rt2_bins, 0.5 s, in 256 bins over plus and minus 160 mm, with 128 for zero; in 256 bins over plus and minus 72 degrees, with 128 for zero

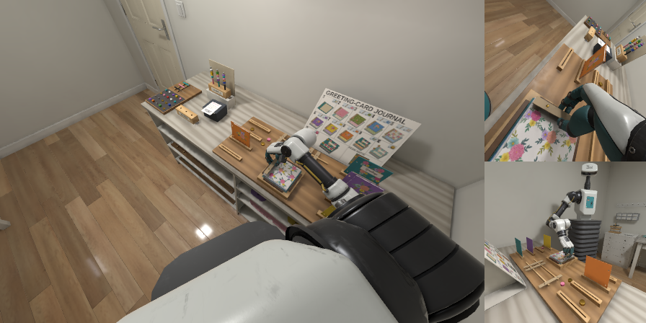R 391 -357 90, -11 -5 -99, 91 40 -12, 13, tips 14 32 124, 24 60 126, 6 61 125, -10 43 56, -22 42 50. Base. Head -25 55. Camera 56 -36 733, 52 -24 -82, -42 -91 0

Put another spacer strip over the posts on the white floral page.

0 128 129 126 128 129 128 255 128 128 128 128 128 128 128 128 128 128 128 128 128 128 128 128 128 128 128 128
